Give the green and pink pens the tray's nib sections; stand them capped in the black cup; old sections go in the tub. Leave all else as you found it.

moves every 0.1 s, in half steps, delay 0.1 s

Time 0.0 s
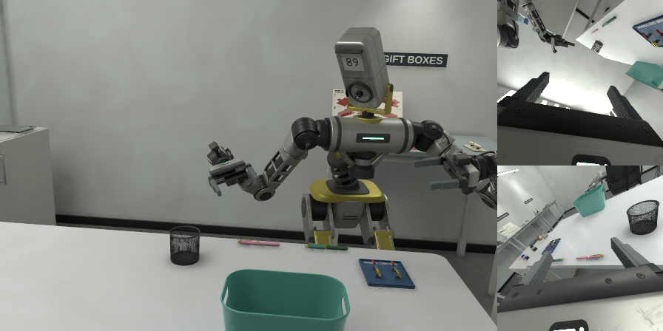C513 R496592563533519408408528473110e519621658 L624573545401516501503526403110e711602596

hold
R500496500 L500496500
R500488500e500488500 L500488500e500488500
R500476500e501476501 L500476500e500476500
R500466500e501464501 L500466500e500464500
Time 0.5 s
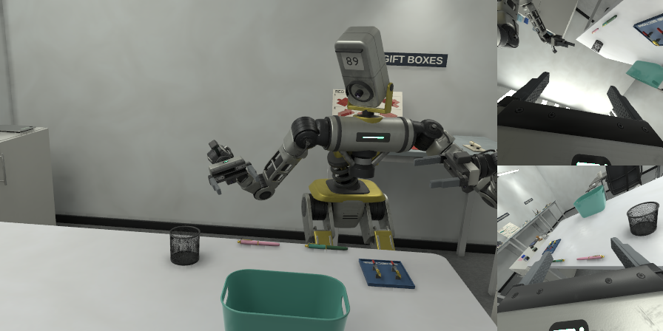C513 R496589563533519408408528473110e518619658 L624570545401516501503526403110e711599596

R500458500e499458499 L500456500e500458500
R500448500e496454499 L500446500e500452497
R500448500e496454499 L500448500e500452497
R500454500e499456501 L500456500e500456500
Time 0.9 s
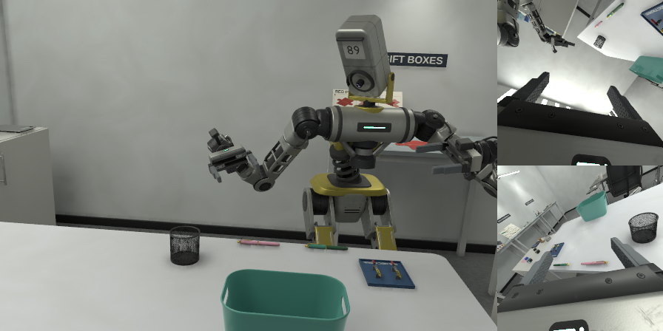C513 R496579563533519408408528473110e518609657 L624560545401516501503526403110e711589595

R500458500e500458500 L500460500e500458500
R500458500e500458500 L500460500e500458500
R500458500e500458500 L500458500e500458500
R500458500e500458500 L500456500e500458500
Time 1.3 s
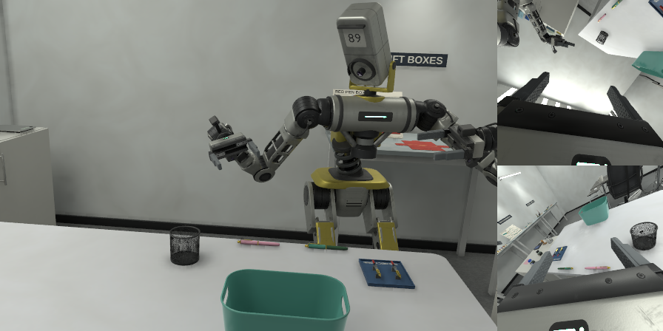C513 R496569563533519408408528473110e518600658 L624551545401516501503526403110e711580595

R500458500e500458500 L500456500e500458500
R500458500e500458500 L500458500e500458500
R500460500e500458500 L500460500e500460500
R500462500e501460499 L500462500e500460500
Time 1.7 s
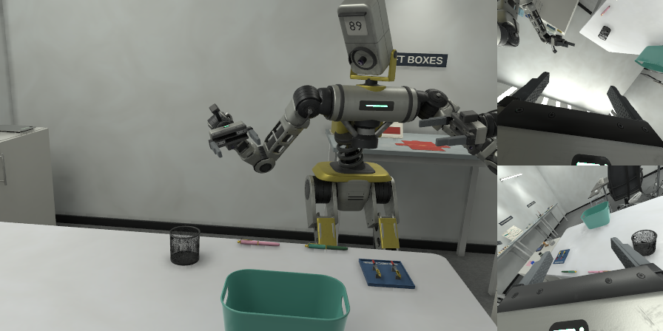C513 R496560563533519408408528473110e518591658 L624542545401516501503526403110e711571595

R500460500e501460499 L500460500e500460500
R500458500e500458500 L500460500e500460500
R500460500e501458501 L500460500e500460500
R500462500e503460500 L500462500e500460503
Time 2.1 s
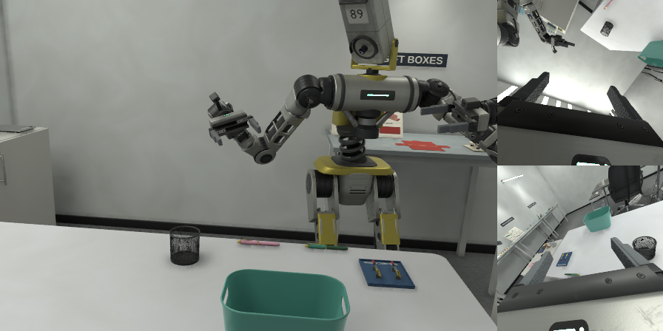C513 R496551563533519408408528473110e518582658 L624533545401516501503526403110e711562595

R500468500e507462501 L500468500e500462506
R500480500e507472501 L500478500e500472506
R500492500
hold
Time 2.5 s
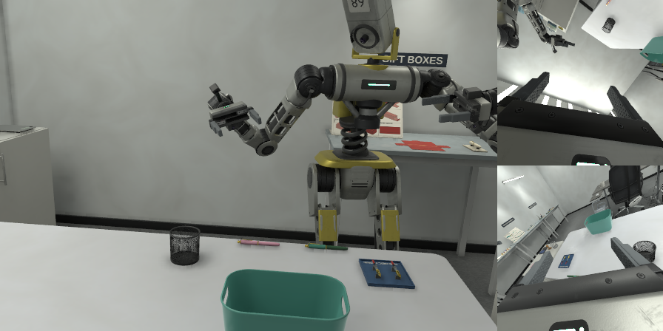C513 R496547563533519408408528473110e519576658 L624528545401516501503526403110e711557596

hold
hold
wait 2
B500500495
B500500487
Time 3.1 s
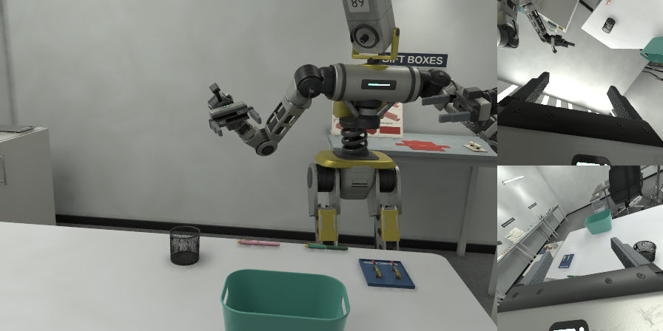C513 R496547563533519408408528473110e519576658 L624528545401516501503526403110e711557596

B500500476
R499500501 B500500466
B500500457
R499500501 L497500500 B500500448
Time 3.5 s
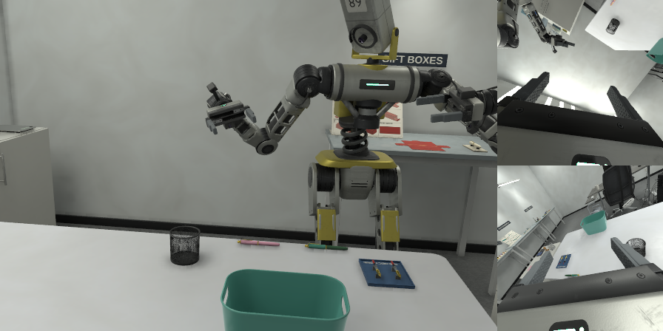C513 R490547572526519405406528480110e520576666 L616528544402516509495526404110e706557586

B500500440
R499500501 B500500434
B500500429
B500500424
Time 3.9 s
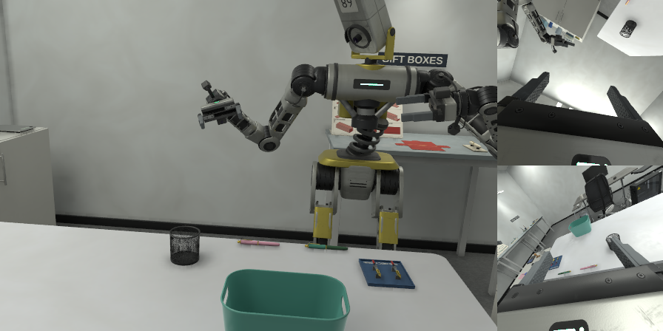C513 R478547596508519402404528498110e526576683 L596528544405516527477526406110e692557568

B500500421
B500500419
B500500419
B500500420
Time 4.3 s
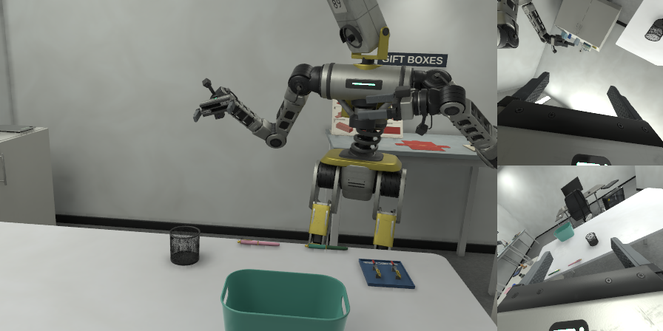C513 R470547628484519403406528521110e537576701 L573528549414516549456526414110e671557550

B500500423
B500500427
B500500432
B500500438
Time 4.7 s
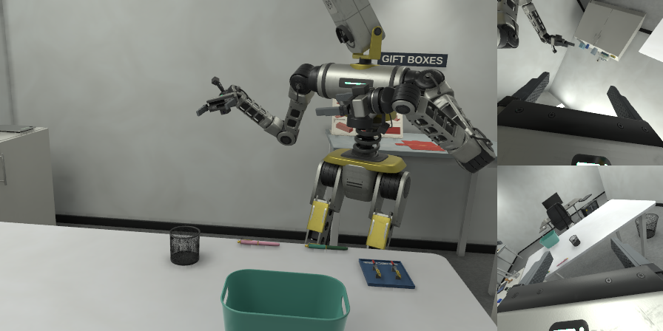C513 R469547656465519408412528539110e548576712 L554528558426516565439526425110e654557540

B500500446
B500500454
B500500463
R500500497 B500500473
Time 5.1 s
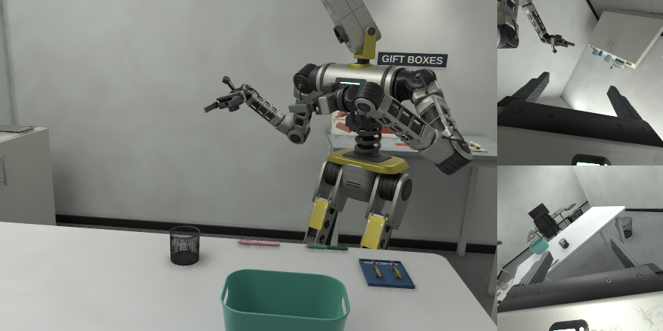C513 R473547679450519415420528553110e560576721 L540528568438516577428526436110e635557534

L501500499 B500500483
R500498497
L501500499 B508500499
R499500499 B522500501
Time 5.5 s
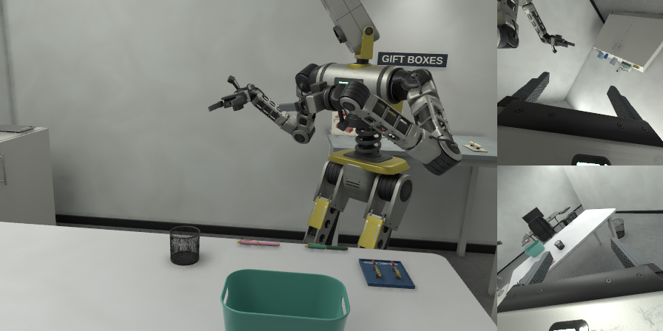C513 R475547686446519418423528558110e564576723 L536528572442516580424526440110e629557532

B537500500
B549500500
B556500500
B558500500
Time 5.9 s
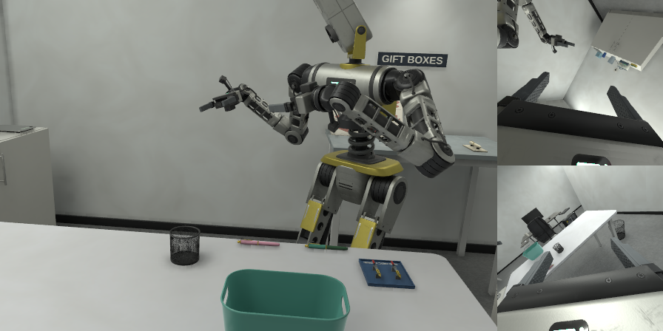C513 R464547677446519418423528558110e554576715 L526528563442516580424526440110e619557524

B556500500
B549500500
B538500500
B524500500
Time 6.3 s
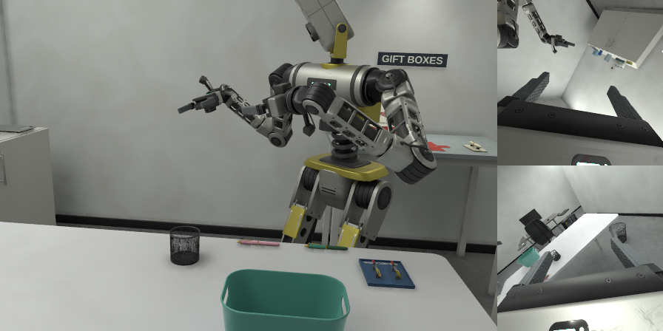C513 R446547660446520418423528558110e536576699 L507528547442516580424526440110e601557508

B509500501
B500500505
B498500512
B499500520
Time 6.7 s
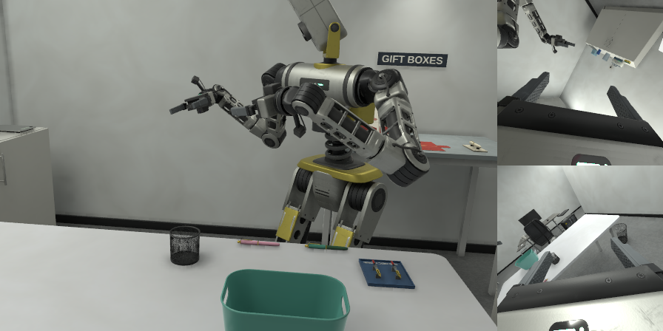C513 R441547656446519418423528557110e530576695 L503528543442516580424526440110e597557504

B500500528
R501500499 L501500499 B500500536
B501500544
R500500497 L501500499 B501500550
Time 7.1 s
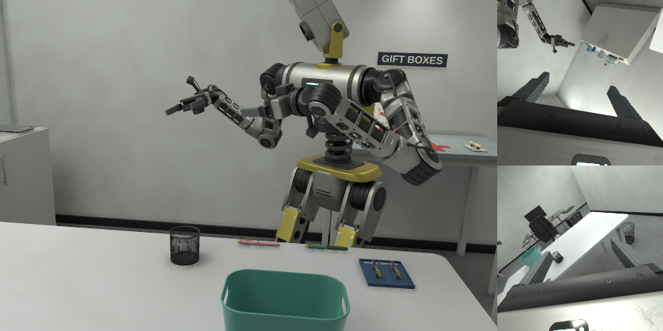C513 R438547643454519413418528549110e522576689 L511528537434516574431526433110e610557507

B500500556
B500500562
B500500568
B500500572
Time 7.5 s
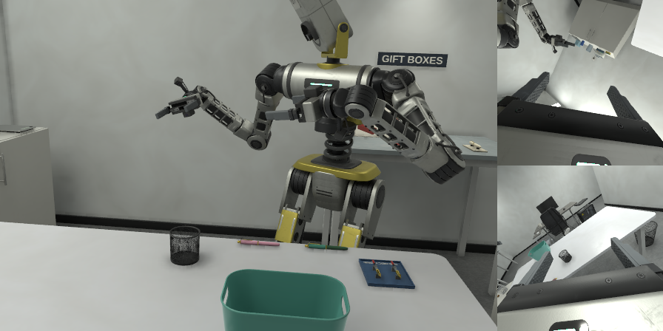C513 R436547619470519406410528534110e510576679 L526528527423516561443526422110e629557516

B500500576
B500500579
L501500499 B500500581
B500500583
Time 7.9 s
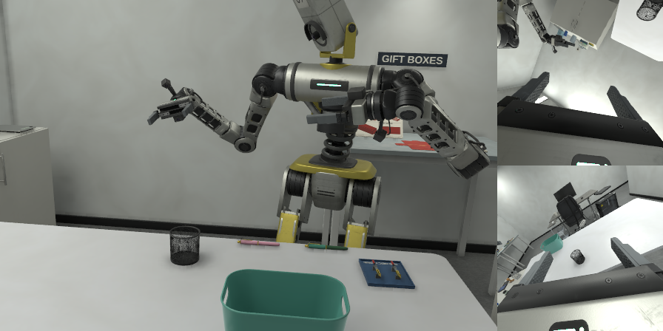C513 R439547587493519402405528513110e497576662 L548528518411516542463526411110e651557531

R500500500 B500500584
B500500584
B500500583
B500500581
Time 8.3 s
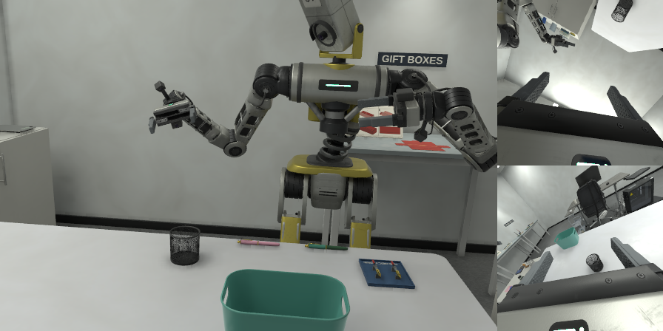C513 R451547554517519403405528489110e488576641 L574528514403516518487526404110e670557554

B500500579
B500500575
B500500571
B500500567
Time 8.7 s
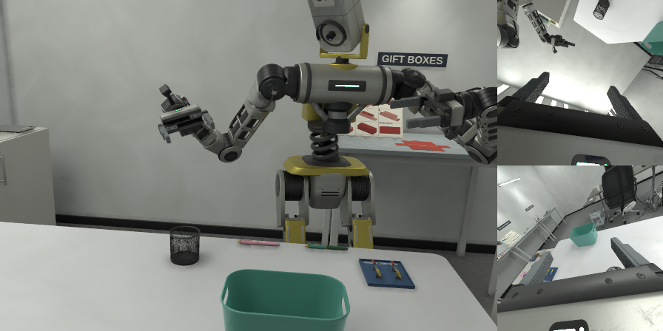C513 R466547530537519409409528469110e485576625 L595528517401516498507526404110e680557571

B500500562
B500500556
L497500500 B500500549
R499500501 B500500543
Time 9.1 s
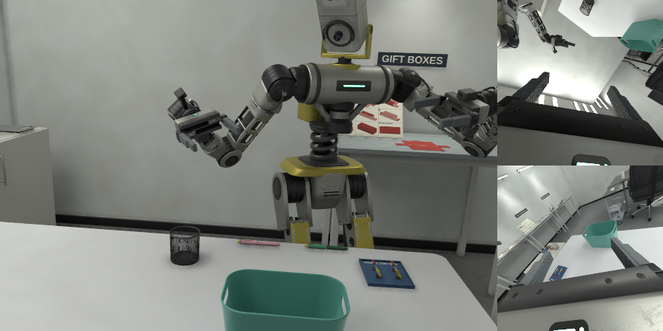C513 R485547511553519418417528453110e485576609 L613528522404516479525526407110e687557592

B500500535
B500500528
R499500501 B500500520
B500500512
